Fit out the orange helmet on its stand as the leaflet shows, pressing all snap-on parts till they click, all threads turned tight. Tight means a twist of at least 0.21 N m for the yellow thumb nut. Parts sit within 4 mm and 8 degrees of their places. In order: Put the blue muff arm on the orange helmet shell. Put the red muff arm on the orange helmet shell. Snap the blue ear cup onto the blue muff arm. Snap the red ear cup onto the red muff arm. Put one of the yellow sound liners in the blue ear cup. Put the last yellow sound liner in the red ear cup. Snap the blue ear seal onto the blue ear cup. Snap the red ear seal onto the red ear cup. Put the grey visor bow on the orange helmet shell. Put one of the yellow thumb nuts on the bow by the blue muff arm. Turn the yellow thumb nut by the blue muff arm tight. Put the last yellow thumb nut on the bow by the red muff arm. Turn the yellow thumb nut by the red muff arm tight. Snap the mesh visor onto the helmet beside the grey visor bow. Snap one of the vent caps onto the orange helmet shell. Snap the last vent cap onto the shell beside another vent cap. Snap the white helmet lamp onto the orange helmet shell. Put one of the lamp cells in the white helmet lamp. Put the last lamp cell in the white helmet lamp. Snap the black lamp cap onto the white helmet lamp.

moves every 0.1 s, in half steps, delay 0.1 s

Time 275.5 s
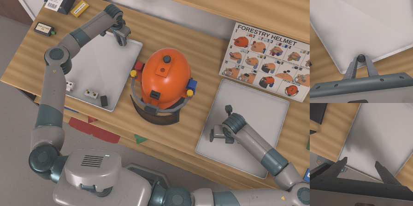C571 R557898336500600500600500494111e608827268 L434913470500600500419500559030e381828404

L529390445497514498500e477436503
L537376427495520497500e473432503
L545366417494524494500e473434499
L547362409492526493500e482434499
L549360408492528493500e490432497
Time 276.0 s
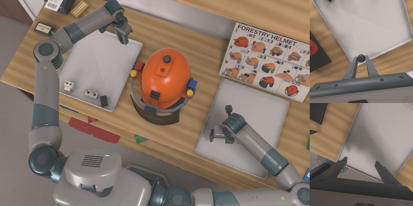C571 R557898336500600500600500494111e608827267 L441891459502600499426502567030e374815404

L551358409492530493500e502430497
L550358411492534493500
L551354414494538494500
L552354417496544495500
L557358415498548495500
